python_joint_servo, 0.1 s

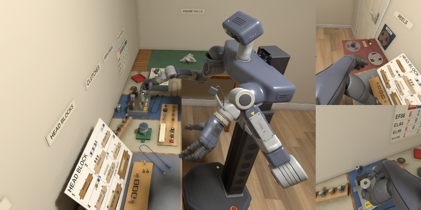R joints 84 49 -85 118 24 -68 90, 512 -305 170, 50 40 -76, 62 -78 0, 12, tips 15 28 124, 15 66 125, 7 45 63, -11 43 56, -22 42 51. L joints 95 84 -35 122 80 -103 110, 376 394 418, 67 -37 -65, -28 -93 23, 96, tips 15 12 123, 21 -106 124, 4 -106 125, -13 -107 122, -28 -104 102. Torso joints 557. Base. Camera 514 922 972, -7 -80 -59, -100 9 -1
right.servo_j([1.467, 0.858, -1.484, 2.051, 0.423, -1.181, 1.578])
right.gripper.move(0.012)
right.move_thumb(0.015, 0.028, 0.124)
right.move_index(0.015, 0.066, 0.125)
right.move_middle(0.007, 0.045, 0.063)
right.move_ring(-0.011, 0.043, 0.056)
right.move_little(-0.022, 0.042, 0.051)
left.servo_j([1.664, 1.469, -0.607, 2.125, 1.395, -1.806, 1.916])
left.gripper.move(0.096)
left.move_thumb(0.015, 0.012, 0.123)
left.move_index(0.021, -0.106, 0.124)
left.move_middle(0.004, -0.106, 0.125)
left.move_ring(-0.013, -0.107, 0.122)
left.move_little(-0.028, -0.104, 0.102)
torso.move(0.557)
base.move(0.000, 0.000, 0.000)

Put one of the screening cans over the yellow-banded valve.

right.servo_j([1.432, 0.849, -1.486, 1.975, 0.393, -1.124, 1.578])
right.gripper.move(0.000)
right.move_thumb(0.016, 0.043, 0.120)
right.move_index(0.017, 0.052, 0.121)
right.move_ring(-0.010, 0.043, 0.056)
left.servo_j([1.665, 1.472, -0.602, 2.122, 1.400, -1.808, 1.916])
torso.move(0.556)
